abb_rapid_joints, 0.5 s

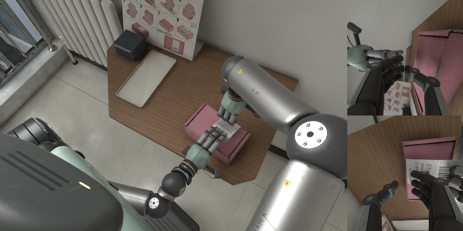R joints 112 -5 -127 78 -55 23 -7, 589 39 143, 11 1 -99, -99 -4 -11, 27, tips 0 -23 145, 23 21 146, 0 21 147, -23 21 147. L joints -7 9 -62 116 66 -11 -14, 486 26 125, 99 3 -12, -12 -1 -99, 0, tips 0 6 143, 23 -13 147, 0 -7 143, -23 -13 146. Torso joints 739. Base. Camera 171 -116 913, 31 35 -88, 68 -73 -6
T_ROB_R: MoveAbsJ [112.1,-4.8,-126.9,77.8,-54.7,23.1,-7.2], vmax, fine, tool0;
T_ROB_R: g_MoveTo 26.6;
T_ROB_R: Set_thumb [0.0,-23.0,145.1];
T_ROB_R: Set_index [23.0,21.4,146.5];
T_ROB_R: Set_middle [0.0,21.3,146.8];
T_ROB_R: Set_ring [-23.0,21.3,146.6];
T_ROB_L: MoveAbsJ [-6.8,8.6,-62.1,115.6,66.0,-11.3,-14.3], vmax, fine, tool0;
T_ROB_L: g_MoveTo 0.0;
T_ROB_L: Set_thumb [0.0,6.4,143.3];
T_ROB_L: Set_index [23.0,-13.1,146.6];
T_ROB_L: Set_middle [0.0,-7.4,143.4];
T_ROB_L: Set_ring [-23.0,-13.5,146.4];
Set_torso [739.2];
Set_base [0.0,0.0,0.0];

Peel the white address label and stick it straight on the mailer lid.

T_ROB_R: MoveAbsJ [111.1,-4.9,-127.4,77.3,-54.3,22.5,-7.4], vmax, fine, tool0;
T_ROB_R: g_MoveTo 26.2;
T_ROB_R: Set_thumb [0.0,-23.1,144.8];
T_ROB_R: Set_index [23.0,20.9,145.8];
T_ROB_R: Set_middle [0.0,21.1,146.4];
T_ROB_R: Set_ring [-23.0,21.2,146.3];
T_ROB_L: MoveAbsJ [-6.8,9.0,-61.4,114.3,65.7,-11.0,-12.7], vmax, fine, tool0;
T_ROB_L: Set_thumb [0.0,0.0,140.7];
T_ROB_L: Set_index [23.0,-13.1,146.9];
T_ROB_L: Set_middle [0.0,-2.0,141.5];
T_ROB_L: Set_ring [-23.0,-13.5,146.1];
Set_base [0.1,0.0,0.0];
